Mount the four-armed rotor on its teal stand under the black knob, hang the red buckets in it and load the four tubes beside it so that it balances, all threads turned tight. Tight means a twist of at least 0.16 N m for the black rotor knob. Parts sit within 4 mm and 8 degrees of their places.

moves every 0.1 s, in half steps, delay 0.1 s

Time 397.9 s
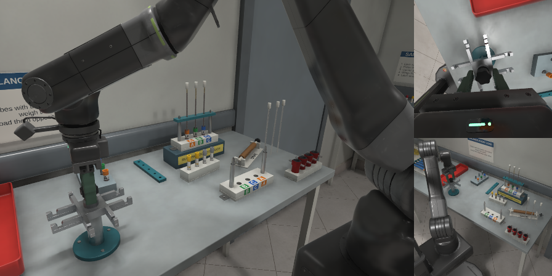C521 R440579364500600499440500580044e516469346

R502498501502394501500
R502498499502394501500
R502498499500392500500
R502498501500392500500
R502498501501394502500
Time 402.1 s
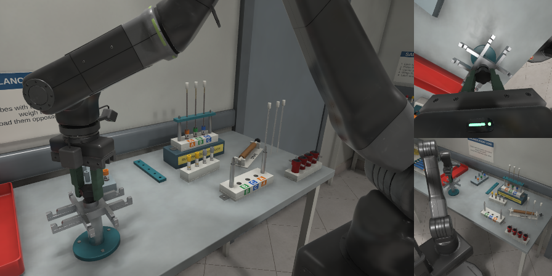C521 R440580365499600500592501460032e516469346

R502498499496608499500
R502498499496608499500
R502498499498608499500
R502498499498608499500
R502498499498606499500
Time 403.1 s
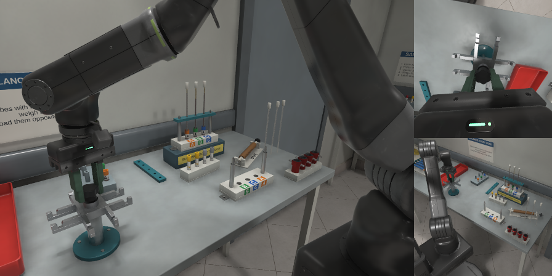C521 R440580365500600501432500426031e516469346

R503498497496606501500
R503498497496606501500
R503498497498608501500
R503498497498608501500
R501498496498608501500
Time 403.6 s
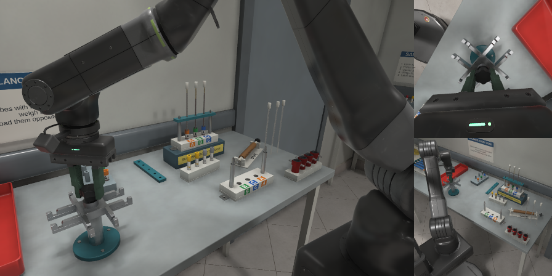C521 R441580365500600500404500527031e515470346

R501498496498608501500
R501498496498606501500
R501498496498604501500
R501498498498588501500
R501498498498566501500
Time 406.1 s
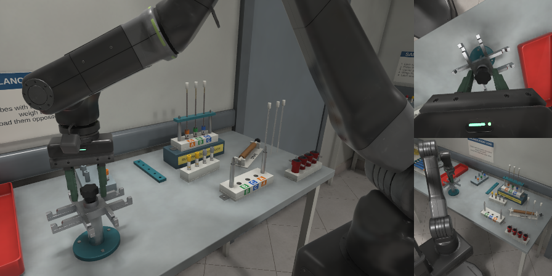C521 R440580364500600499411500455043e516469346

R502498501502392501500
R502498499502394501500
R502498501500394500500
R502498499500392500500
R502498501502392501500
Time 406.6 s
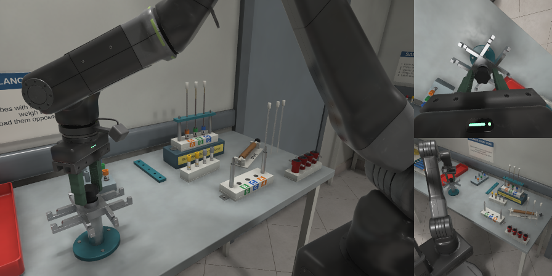C521 R440580365500600499499499400043e515470346

R502498501501394502500
R502498499501394502500
R504498499502392501500
R504498501502392501500
R502498501502394501500
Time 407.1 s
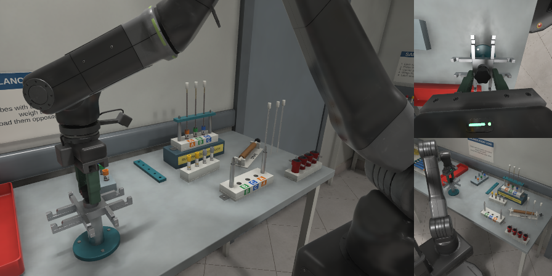C521 R441580364500600500578500438043e516469346

R502498501502394501500
R502498499502392501500
R502498499500392500500
R502498499500396500500
R502500501502414501500
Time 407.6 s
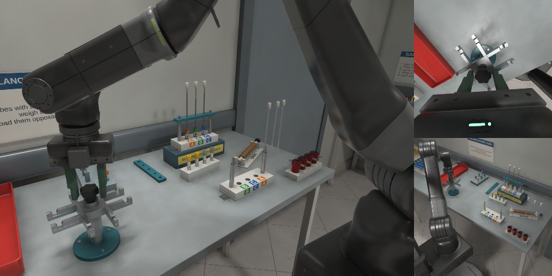C521 R441580364500600499595500532043e516469346

R502500501501436502500
R502498501499464502500
R502496501500488500500
hold
R502498499500500500479
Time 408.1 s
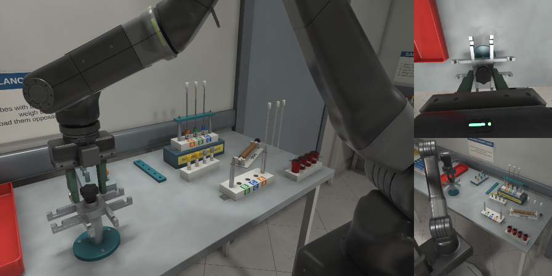C521 R440580365500600500575500566043e516469346

hold
hold
hold
hold
hold
R500498500500526500500
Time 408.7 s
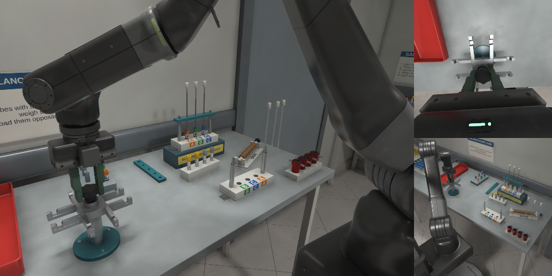C521 R441580365500600499575500566031e516469346

R502498501500552500500
R502498501500578500500
R502500499498598499500
R502500499498606499500
R502500499498606499500
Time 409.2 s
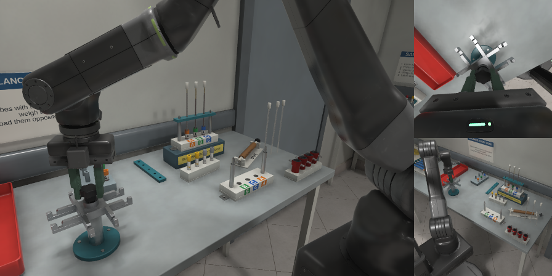C521 R440580365500600500600500498031e516469346

R502500499498606499500
R502500499498608499500
R502500499498608501500
R502500499498608501500
R502500499498608501500
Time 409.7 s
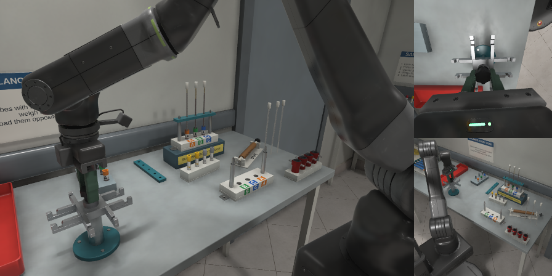C521 R440580365500600500553500415031e516469346

R502500499498606501500
R502500499496606501500
R502500499496608501500
R502500499498608499500
R503500497498606499500
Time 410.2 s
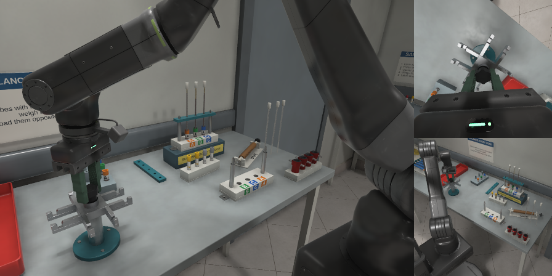C521 R440580365500600500466500406031e516469346

R503500497496606501500
R503500497496608501500
R503500497496608501500
R503500497498608501500
R503498497498608501500
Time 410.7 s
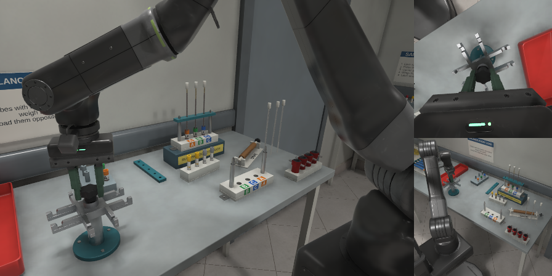C521 R440580365500600500403500477031e515470346

R503498497498606501500
R501498496498606501500
R501498496498608501500
R501498496498608501500
R501498496497604503500
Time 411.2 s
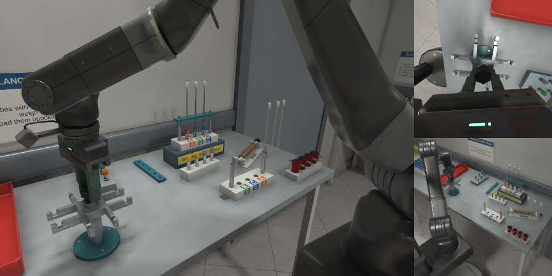C521 R441580365501600501436500577031e515470346

R501498498497588503500
R501498498498566501500
R501498498498536501500
hold
hold
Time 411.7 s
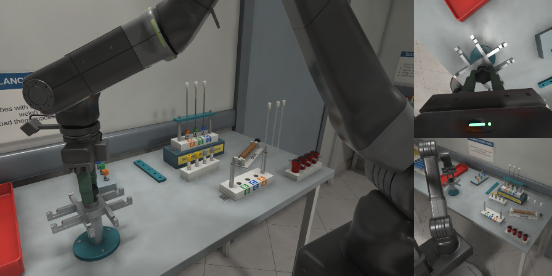C521 R441580365500600500480500598031e515470346

R501498498499500502513
hold
hold
hold
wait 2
R502498501500496500500
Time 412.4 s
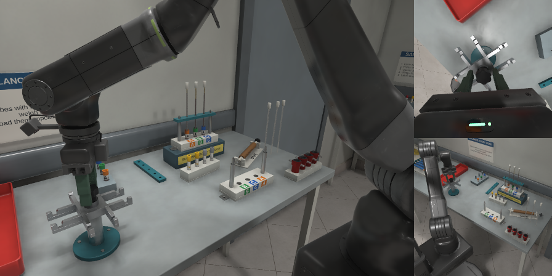C521 R440580364499600500480500598044e516469346

R502498501500474500500
R502498499500448500500
R502498499500420500500
R502498501502400501500
R502498501502390501500
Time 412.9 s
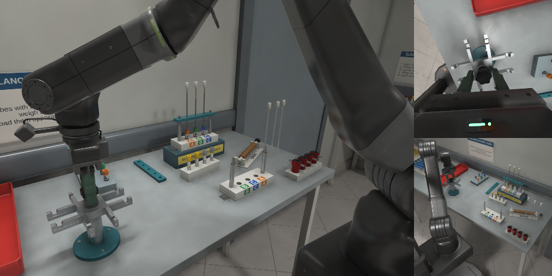C521 R440580364500600499439500579044e515470346

R502498499500388500500
R502498499500390500500
R504500501501390502500
R504498501501388502500
R502498501502388501500
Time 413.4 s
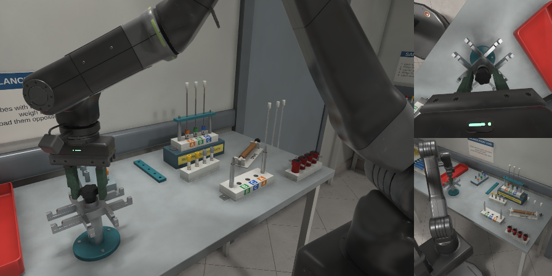C521 R441580365499600500401499488044e516469346

R500498500502390501500
R502498499502390501500
R502498499502388501500
R502498501502388501500
R502498501500390500500
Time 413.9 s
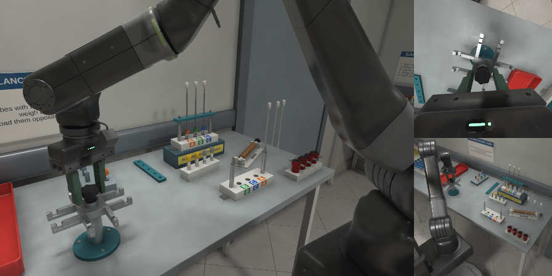C521 R440580364499600500460500408044e516469346

R502498501500390500500
R502498501502388501500
R502498499502388501500
R504498499502388501500
R502500501502392501500
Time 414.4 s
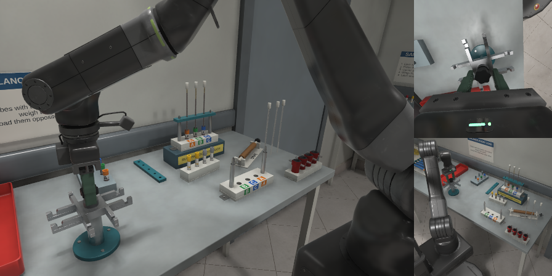C521 R440580364500600499559499419044e515470346

R502498501501410502500
R502498499499434502500
R504498499500464500500
hold
R502498501502498501500
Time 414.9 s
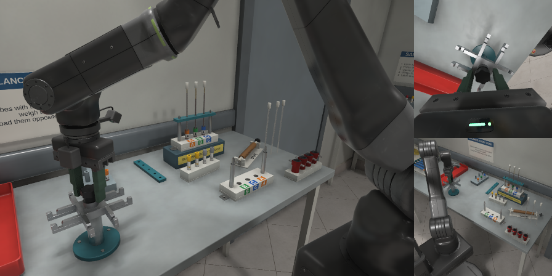C521 R441580365500600499595500468044e516469346

R502498501500500500479
R502498499500500500500
hold
hold
hold
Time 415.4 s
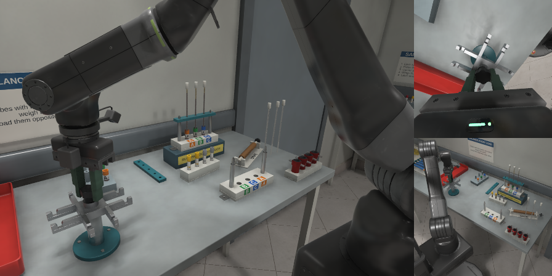C521 R440580365500600500595500468031e515470346

hold
R502498499500526500500
R502498499500554500500
R502498499498580499500
R502498499498600499500
R502498499498608499500
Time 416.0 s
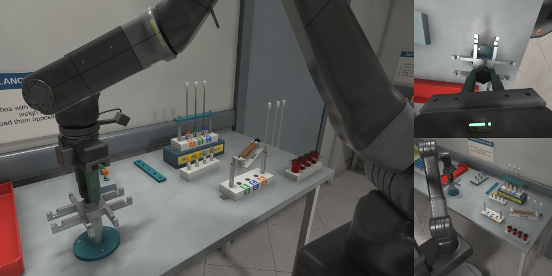C521 R440580365500600500571500430031e515470346

R502498499498610499500
R502498499498610499500
R502498499498610501500
R502498499498612501500
R502498499496612501500
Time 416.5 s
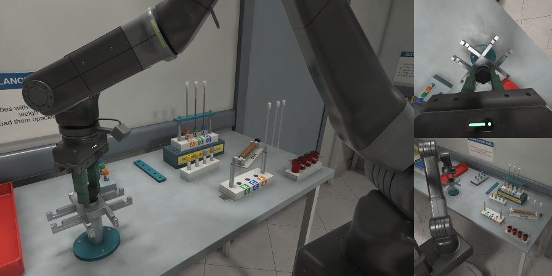C521 R440580365500600501467500406031e515470346

R503498497496610501500
R503498497496610501500
R503498497498610501500
R503498497498612501500
R503498497496612501500
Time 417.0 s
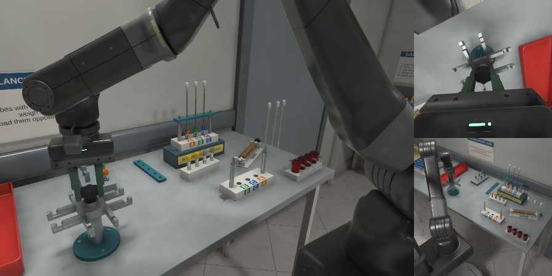C521 R440580365500600501405500470031e515470346

R503498497498606501500
R503498497498590501500
R501498496498572501500
R501498496498558501500
R501498496498548501500
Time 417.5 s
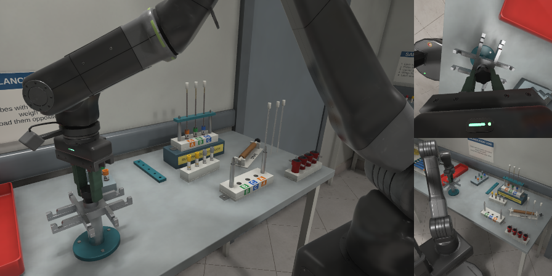C521 R441580365500600500413500550031e515470346

R501498498498540501500
R501498498499532502500
R502498499499520502500
R502498499
hold
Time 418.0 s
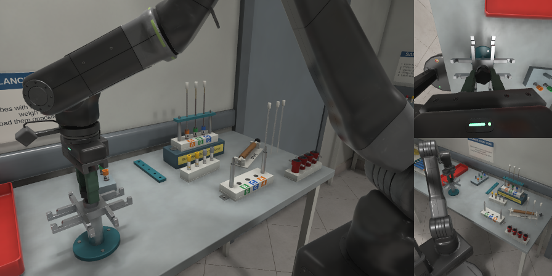C521 R440580365499600500429500571032e515470346

hold
R504498499500504500516
hold
hold
hold
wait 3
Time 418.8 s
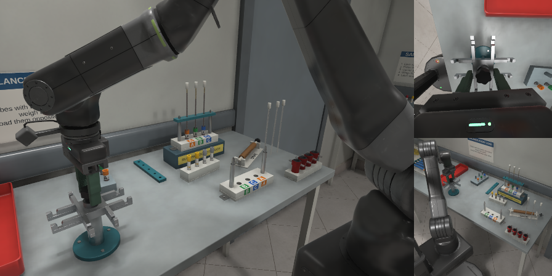C521 R441580364500600500430500572048e516469346

R502498501500500500500
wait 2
R502474501
R506448502500500500503
R523428513501500504500
R546426528504500507507
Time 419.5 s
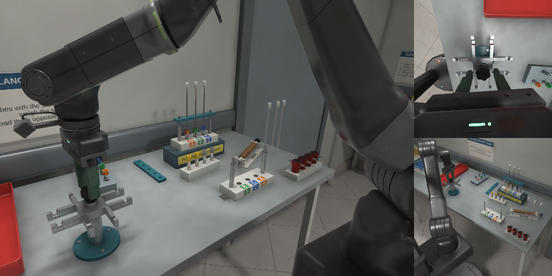C521 R441573365499600500430500572048e521465346

R570444545507502512500
R584472555508502515504
R591494559508502517500
R593502560508500515504
R595506560509500513500
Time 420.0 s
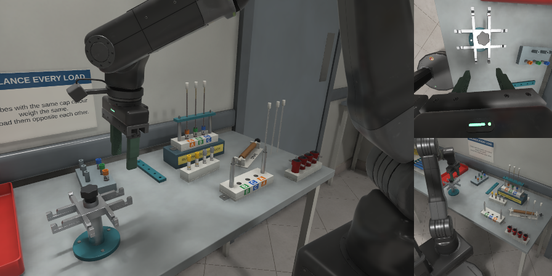C521 R461564378486599506432486572063e543452350

R593506560509502513500
R593506560507502510500
R595506560509502507504
R597506561507502504500
R597506561508502502500
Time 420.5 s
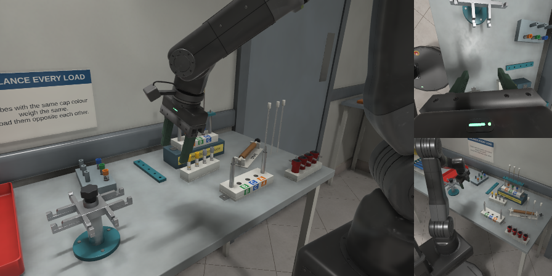C521 R484566393477597512435475572067e557447352

R597506561506502500500
R597508561507504496500
R598508559506504493500
R598508559504502493500
R598508559502502494500
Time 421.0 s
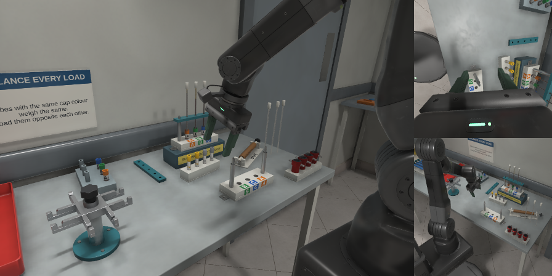C521 R512568411479596518436472572067e569444355

R598508559500502494500
R598508559498502493500
R598508559495502495500
R596508558491502495500
R596508556487502494500
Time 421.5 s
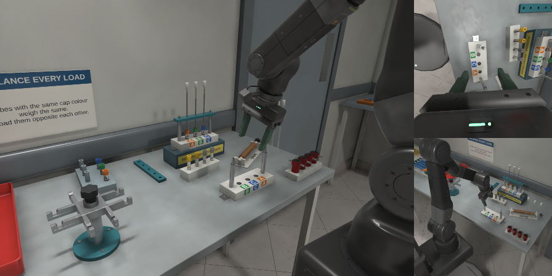C521 R536570425482597517436476573067e573444360

R597508555483500493500
R597508555483500495500
R595512554480500496500
R592516551480500496500
R582526546482500497500
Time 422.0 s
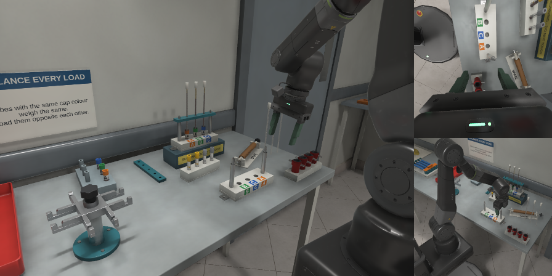C521 R564573441486599500436491576067e577448379

R570538539485500496500
R549546526488500497500
R527546514
R511536505
R504524501501500498500
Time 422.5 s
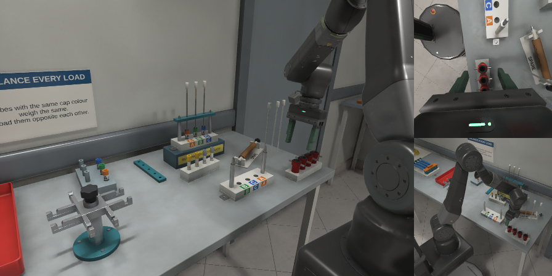C521 R578584449487599490435500576067e579455395

R501512498
R499504498500500500500
hold
R501498498
hold
hold
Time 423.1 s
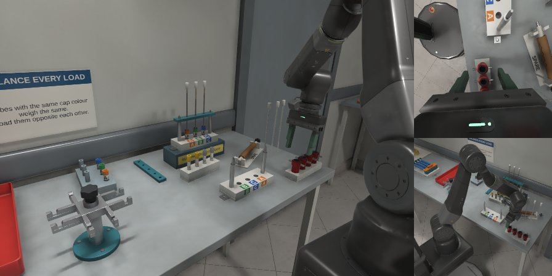C521 R578586449488599489435500576067e579456397

R499498498
hold
R499500496
hold
R499498498
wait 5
R503522497500494500500
R503544497500490500500
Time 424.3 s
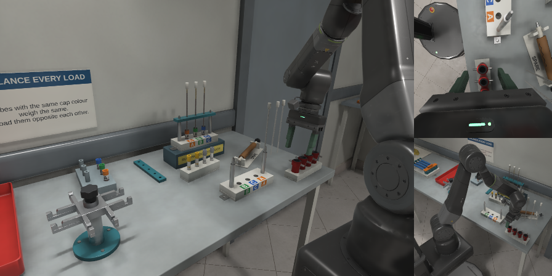C521 R578587449488599489435500576067e579456396

R503552497500490500500
R502548499500492500500
R501538498
R501526498
hold
